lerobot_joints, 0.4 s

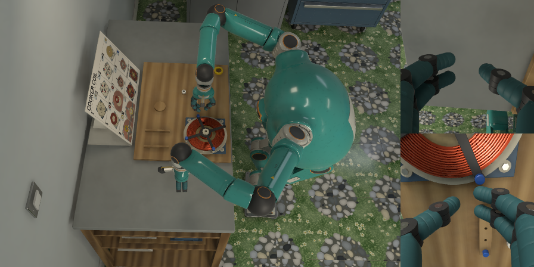R joints 122 48 -81 112 101 -83 86, 420 -19 91, -1 1 -100, 100 7 -1, 14, tips 0 -17 146, 12 15 146, -12 15 147. L joints 132 97 -100 106 -72 87 -49, 471 369 145, -1 0 -100, 12 -99 0, 26, tips 0 22 145, 12 -21 146, -12 -21 146. Torso joints 382. Base. Camera 410 985 1552, 0 -51 -86, -100 -8 4
{"right_j1.pos": 122.4, "right_j2.pos": 47.8, "right_j3.pos": -81.0, "right_j4.pos": 111.8, "right_j5.pos": 100.6, "right_j6.pos": -83.0, "right_j7.pos": 85.9, "right_grip.pos": 11, "right_thumb_x.pos": 0.0, "right_thumb_y.pos": -16.6, "right_thumb_z.pos": 145.8, "right_index_x.pos": 11.5, "right_index_y.pos": 14.9, "right_index_z.pos": 146.5, "right_middle_x.pos": -11.5, "right_middle_y.pos": 15.0, "right_middle_z.pos": 146.7, "left_j1.pos": 132.2, "left_j2.pos": 96.9, "left_j3.pos": -100.0, "left_j4.pos": 106.4, "left_j5.pos": -72.2, "left_j6.pos": 86.7, "left_j7.pos": -48.6, "left_grip.pos": 20, "left_thumb_x.pos": 0.0, "left_thumb_y.pos": 21.7, "left_thumb_z.pos": 145.3, "left_index_x.pos": 11.5, "left_index_y.pos": -21.0, "left_index_z.pos": 146.5, "left_middle_x.pos": -11.5, "left_middle_y.pos": -20.8, "left_middle_z.pos": 146.3, "t1.pos": 382.1, "forward.pos": 0.0, "left.pos": 0.0, "turn_left.pos": 0.0}

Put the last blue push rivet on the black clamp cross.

{"right_j1.pos": 117.1, "right_j2.pos": 63.9, "right_j3.pos": -79.9, "right_j4.pos": 115.6, "right_j5.pos": 100.0, "right_j6.pos": -84.2, "right_j7.pos": 73.0, "right_grip.pos": 12, "right_thumb_x.pos": 0.0, "right_thumb_y.pos": -16.7, "right_thumb_z.pos": 146.0, "right_index_x.pos": 11.5, "right_index_y.pos": 15.0, "right_index_z.pos": 146.5, "right_middle_x.pos": -11.5, "right_middle_y.pos": 15.2, "right_middle_z.pos": 146.7, "left_j1.pos": 132.1, "left_j2.pos": 96.8, "left_j3.pos": -100.0, "left_j4.pos": 106.3, "left_j5.pos": -72.2, "left_j6.pos": 86.7, "left_j7.pos": -48.6, "left_grip.pos": 20, "left_thumb_x.pos": 0.0, "left_thumb_y.pos": 21.8, "left_thumb_z.pos": 145.3, "left_index_x.pos": 11.5, "left_index_y.pos": -20.7, "left_index_z.pos": 146.4, "left_middle_x.pos": -11.5, "left_middle_y.pos": -20.8, "left_middle_z.pos": 146.2, "t1.pos": 381.9, "forward.pos": 0.0, "left.pos": 0.0, "turn_left.pos": 0.0}
